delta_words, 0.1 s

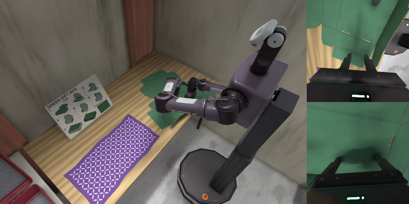R 315 1278 1079, 0 100 0, 63 0 77, 110. L 138 1173 915, -6 99 8, 79 10 -61, 40. Base. Camera 2073, 1 77 64, 100 -1 0

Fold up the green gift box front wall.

R right 10 down 9 near 15 tipaway 0 open 1 L right 0 tipaway 0 B513496499
